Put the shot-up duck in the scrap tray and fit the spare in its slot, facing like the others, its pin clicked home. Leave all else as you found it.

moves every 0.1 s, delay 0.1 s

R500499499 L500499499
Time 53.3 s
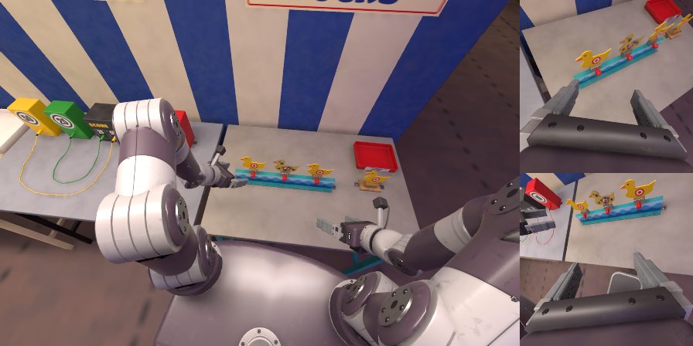C557 R554655308465574558594531516094e567545265 L478674362549572549570500429094e452565315

B501497503
B504488510
B509475519
R505501500 B513464528
B517454536
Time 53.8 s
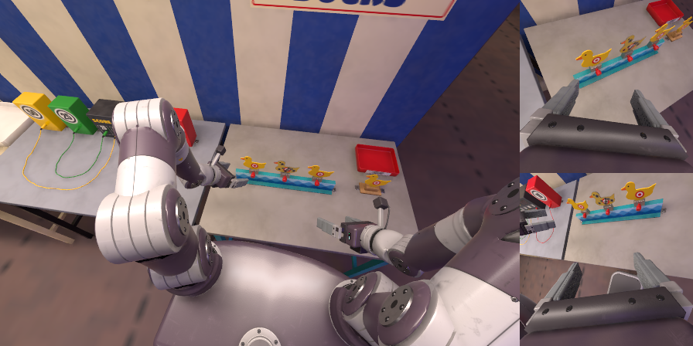C557 R556654308466574558594531516094e568545265 L479674362550572549570499429094e454564316

B520447542
B523442546
B523441547
B523442546
B521445544
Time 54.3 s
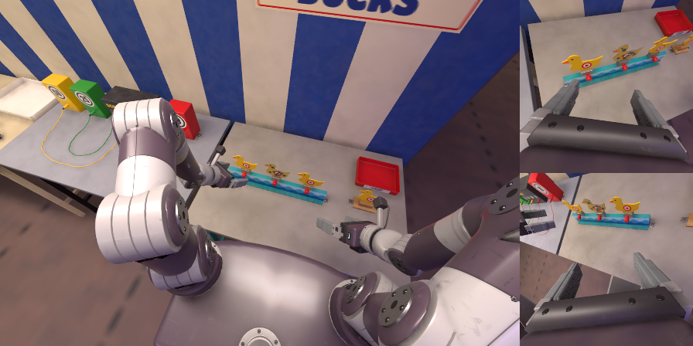C557 R554655308465573558594531516094e563545264 L477673362549572549570500429094e449565316

B519451540
B515459533
B511470524
B506482514
hold
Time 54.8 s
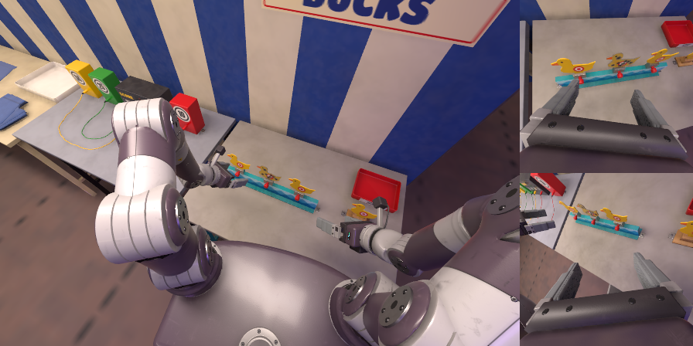C557 R553655308465573558593532516094e563545265 L476673362549572549570500429094e448565315

hold
hold
hold
hold
R496504510500496498500 L510505501498498498500
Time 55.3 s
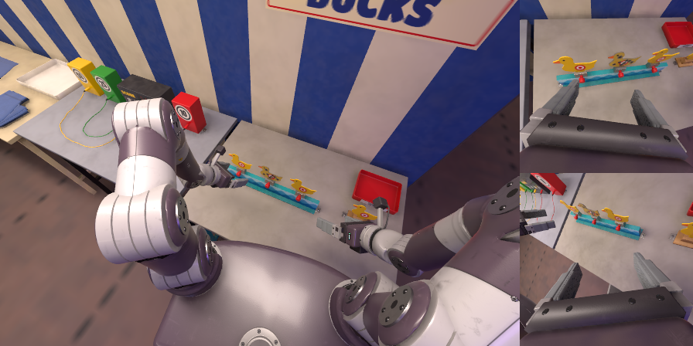C557 R555655308465574558594531516094e568545265 L478674362549572549570500429094e453565315

R486508521499491496500 L516511502495495496460
R476510532499487494500e489506530 L522520503494491494460
R471512538499485493500e486507537 L527528503494489493460
R469513541499484492500 L529533503494488491480
R470513542499484493460 L529535501494488490500
